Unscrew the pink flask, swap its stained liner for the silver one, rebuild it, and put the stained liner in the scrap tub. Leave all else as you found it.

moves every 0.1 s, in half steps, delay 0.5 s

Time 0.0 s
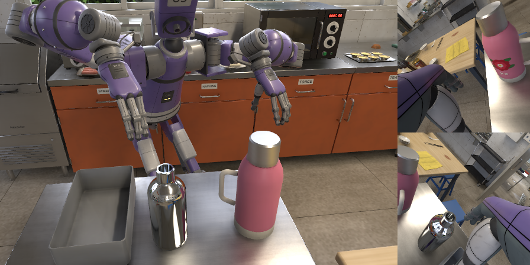C531 R460583398500600500552500415096t515488623i521606624m504606625r487607622e382540457 L550606453500600500448500585096t515512623i521394624m504394625r487393622e586580528

hold
R500494500 L500494500
R499482502e499486502 L500482500e495508492
R499466502e499470502 L500466500e491508488
R500454500498500499500e499458502 L499456502498500499500e489498487
R500446500e502452504 L500444500e489484487
R499448502e502454504 L500448500e488480488
R500448500e502452504 L500450500e489474491
R500450500e502452504 L500454500e491472492
R500456500e502454504 L500456500e490472494
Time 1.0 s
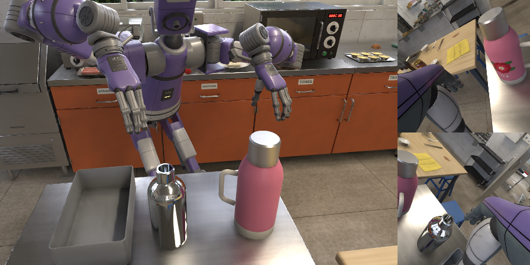C531 R460578399500600500552500415096t515488623i521606624m504606625r487607622e381538457 L550600453500600500448500585096t515512623i521394624m504394625r487393622e585581526

R500460500e501456503 L500456500e490474494
R501454498e501454503 L498454499e490472494
R501456498e503454502 L500456500e488474493
R500462500e502458501 L500464500e487480495
R500474500e500458500 L500474500e487486499
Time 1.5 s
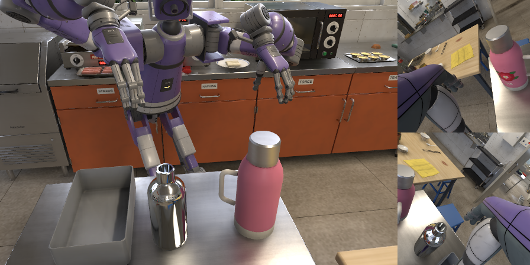C531 R459564399500600499552499415096t515488623i521606624m504606625r487607622e382525458 L550587453500600499448501585096t515512623i521394624m504394625r487393622e582575524

R501488498502500501500 L501490498502500501500e488502497
R501502498 Le491510495
hold
hold
hold
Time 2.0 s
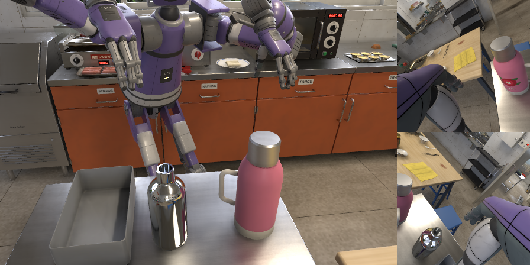C531 R460554399500600499552499415096t515488623i521606624m504606625r487607622e382514459 L550576453500600499448501585096t515512623i521394624m504394625r487393622e579569523

hold
B503503496
B508508488
B515514477
B522521467
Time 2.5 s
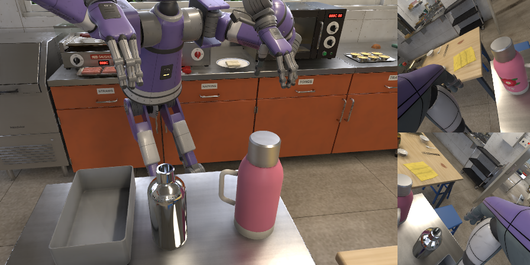C531 R460554398500600500552500415096t515488623i521606624m504606625r487607622e383510459 L550576453500600500448500585096t515512623i521394624m504394625r487393622e578570522

B529526458
B533530451
B537532447
B539534443
B539534444
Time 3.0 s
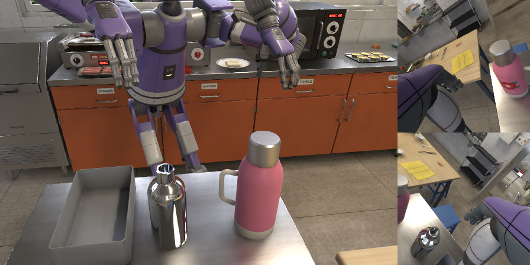C531 R458553397500600500548500412096t515488623i521606624m504606625r487607622e384510460 L551576448500600500452500588096t515512623i521394624m504394625r487393622e581570517

B537534445
B535531449
B531528454
B527524460
B519518470
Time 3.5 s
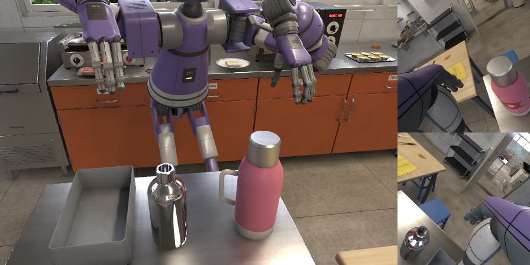C531 R454554391500600500531500405096t515488623i521606624m504606625r487607622e392510467 L555576424500600500469500595096t515512623i521394624m504394625r487393622e596570489

B512511481
B506505492
hold
hold
hold
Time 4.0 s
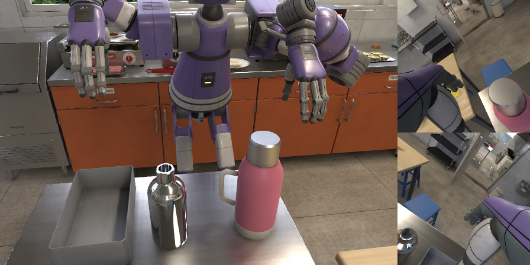C531 R450554387500600500515500401096t515488623i521606624m504606625r487607622e401510472 L554576402500600500485500599096t515512623i521394624m504394625r487393622e605570458

hold
hold
hold
hold
hold
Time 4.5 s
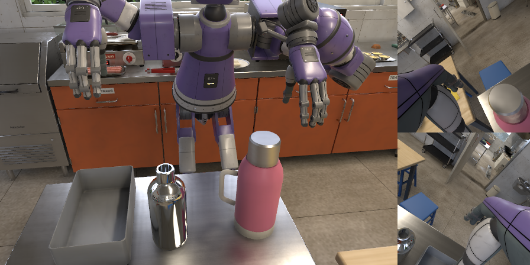C531 R448554387500600500513500401096t515488623i521606624m504606625r487607622e403510473 L553576400500600500487500599096t515512623i521394624m504394625r487393622e607570451

R497500501
R490498501500502500500
R478498506498504499500
R465496507499506497500e483512520
R456496511498508496500e479516527
R448498513499508495500e477520531
R442502519499510495500e471530534
R438506522500510493500e468538534
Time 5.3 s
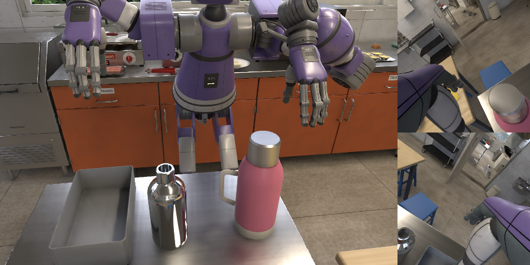C531 R448553387500600500513500401096t515488623i521606624m504606625r487607622e403510473 L553576400500600500487500599096t515512623i521394624m504394625r487393622e607570451

R438512522499510490500e468546534
R444520520500508488500e468554530
R453526521502504489500e469562526
R465532519503500488500e473564519
R479538516504498486500
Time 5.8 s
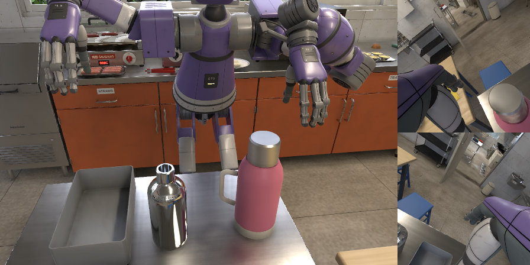C531 R436553390504600498506498400096t515488623i521606624m504606625r487607622e397516480 L553576400500600500487500599096t515512623i521394624m504394625r487393622e607570451

R496542511502494485500e481574500
R513544505503488488500e486578489
R532542498502484489500e492574474
R548536494501480491500e498568460
R562526490500476493500e505564449
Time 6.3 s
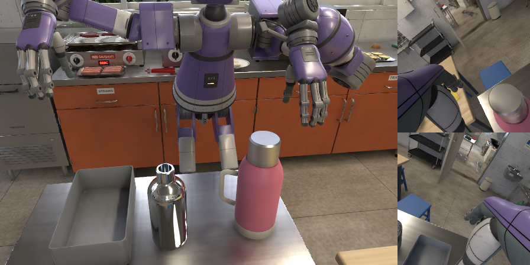C531 R424558395514599498500498400096t515488623i521606624m504606625r487607622e388531487 L553576400500600500487500599096t515512623i521394624m504394625r487393622e607570451

R573520487500472496500e512556440
R583510486498468499500e519540432
R587504486498468503500e524526433
R589496490496468507500e527516430
R587488494492468509500e530502434
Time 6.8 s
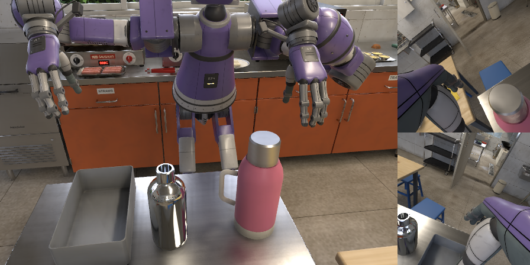C531 R429569396525597502511499401096t515488623i521606624m504606625r487607622e385549483 L553576400500600500487500599096t515512623i521394624m504394625r487393622e607570451

R581488497493470512500e532496438
R575480498492472514500e531488444
R569482501492474514500e530482450
R559484502492478514500e527478458
R551482505492482514500e526476464
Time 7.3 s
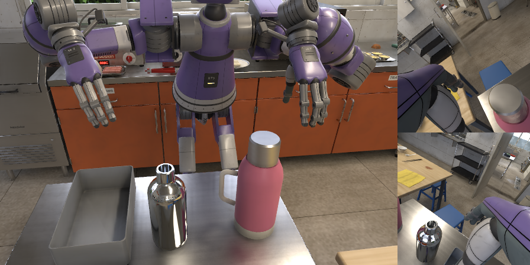C531 R450571393523597507538498407096t515488623i521606624m504606625r487607622e391559466 L553576400500600500487500599096t515512623i521394624m504394625r487393622e607569452

R542484504492484514500e526474469
R530488504494488510500e517482480
R521492503496492507500e514486485
R512496503497494505500e507490492
R506496501e506494494
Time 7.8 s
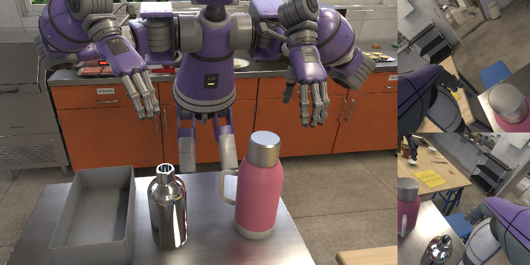C531 R468567393510599505559498420096t515488623i521606624m504606625r487607622e399556452 L553576400500600500487500599096t515512623i521394624m504394625r487393622e607570451

hold
hold
hold
L500500500500502500500
L496500500500508500500
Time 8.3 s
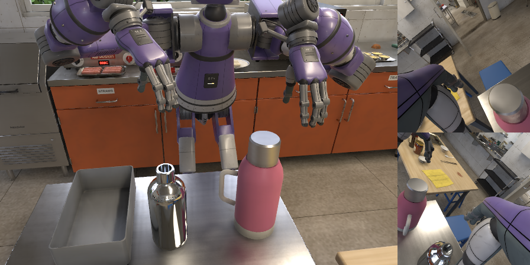C531 R475564394500600500567500426096t515488623i521606624m504606625r487607622e403551447 L553576400500600500487500599096t515512623i521394624m504394625r487393622e607569451

L490500497500516500500e510490506
L485502494500526500500e517480510
L482502494500532500500e519478511
L481500496500536500500e516482512
L481500493499538502500e509490508
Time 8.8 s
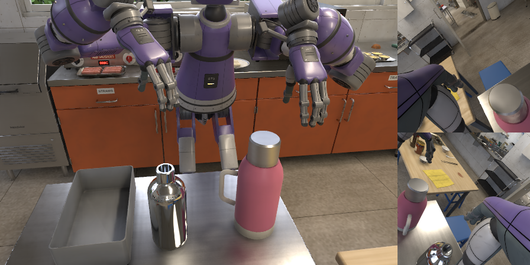C531 R475564394500600500568500426096t515488623i521606624m504606625r487607622e403551447 L553576400500600500488500599096t515512623i521394624m504394625r487393622e607570451

L479500492499538502500
L481504493500538500500
L479500492500538500500
L479502492500538500500
L478502494500538500500
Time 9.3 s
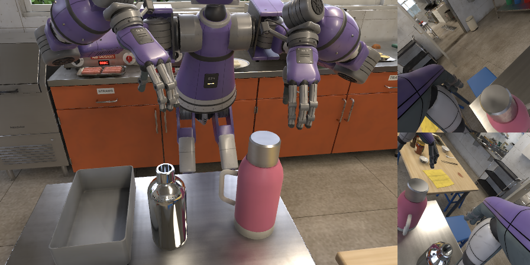C531 R475564394500600500568500426096t515488623i521606624m504606625r487607622e403551447 L549576399500600500514500599096t515512623i521394624m504394625r487393622e610566453

L480502495499538502500
L480504495499538502500e485516491
L481508493500538500500
L479514492500536500500
L482520494500532500500
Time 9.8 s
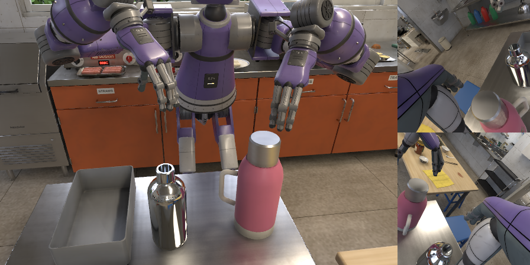C531 R475564394500600500568500426096t515488623i521606624m504606625r487607622e403551447 L544576397500600500547500588096t515512623i521394624m504394625r487393622e609566453

L488526497500522500500
L492526498500514500500
L497518498
hold
hold
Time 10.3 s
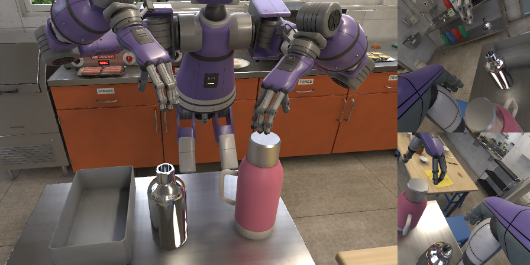C531 R475564394500600500568500426096t515488623i521606624m504606625r487607622e403551447 L538579395500600500573500568096t515512623i521394624m504394625r487393622e606569451

hold
L500524500t500495501i500505501m500506500r500506500
L500548500t500489501i500511501m500511500r500511500
L500560500t500489501i500512501m500512500r500512500
L499554502t500487500i500512500m500512500r500512500
L500534500t500488500i500511500m500512500r500512500
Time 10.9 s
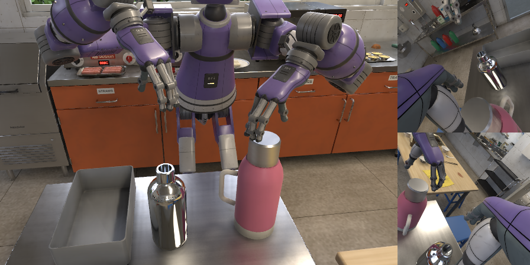C531 R475564394500600500568500426096t515488623i521606624m504606625r487607622e403551447 L537583394500600500579500561096t515512623i521394624m504394625r487393622e604572450

L500514500t500488500i500511500m500512500r500512500
Lt500499500i500499500m500512500r500512500
Lt500491500i500503500m500501500r500502500
Lt500481499i500508500m500501499
Lt500473498i499513500m500503499
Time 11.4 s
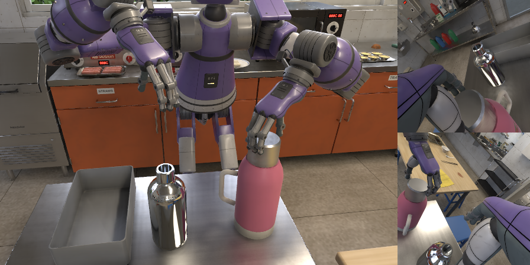C531 R475564394500600500568500426096t515488623i521606624m504606625r487607622e403551447 L537593394500600500579500561078t515500624i521408626m504407625r488406622e605578453

Lt501476498m500506499
Lt501477498i499515500m500509499r500501500
hold
hold
L500478500
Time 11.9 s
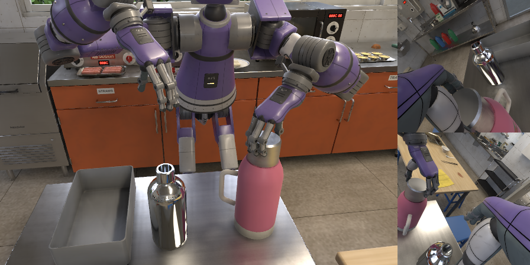C531 R475564394500600500568500426096t515488623i521606624m504606625r487607622e403551447 L537595394500600500579500561068t516495624i521411625m504412626r488418622e605579454

L500452500
L499430502
L495426509
L488442528
L481468552
L473498577
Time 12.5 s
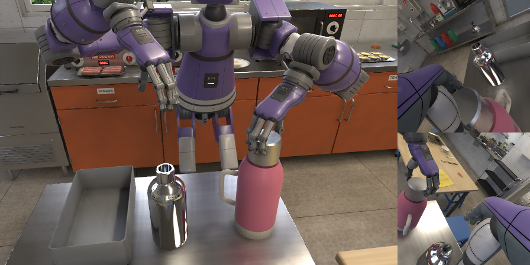C531 R475564394500600500568500426096t515488623i521606624m504606625r487607622e403551447 L537592394500600500579500561067t515493624i521411625m504411625r488417622e605578453

L467514595e519510518
L465530602
R500500500 L465544598
L468562586
L473580573
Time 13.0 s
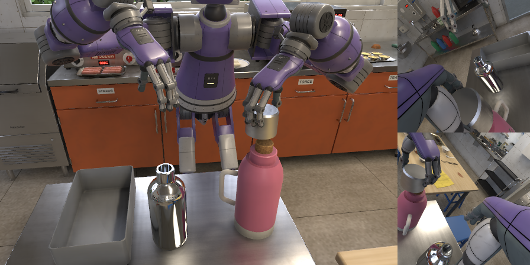C531 R475564394500600500568500426096t515488623i521606624m504606625r487607622e403551447 L534579402500600500579500561067t515493624i521411625m504411625r488417622e605571450

L484596551
L490608533
L495610516
L499612506
L501614503
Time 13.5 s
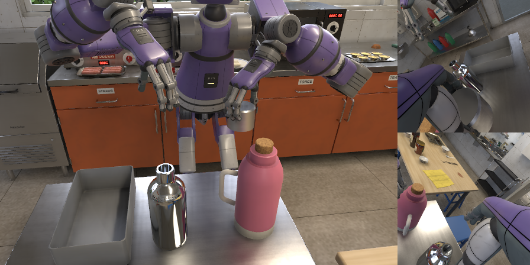C531 R475564394500600500568500426096t515488623i521606624m504606625r487607622e403551447 L526590426500600499579500561067t515493624i521411625m504411625r488417622e608577455

L500616500
L500614500e502538543
L500612500
L502594501
L502576501
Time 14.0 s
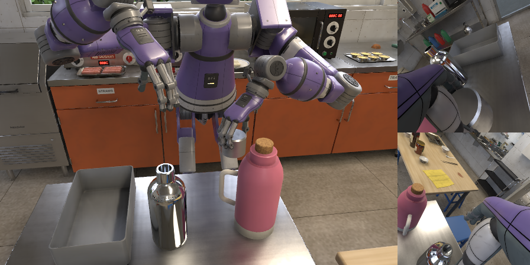C531 R475564394500600500568500426096t515488623i521606624m504606625r487607622e403551447 L524618432500600500579500561067t515493624i521411625m504411625r488417622e611592467

L500554500
L500536500
L500518500
hold
hold
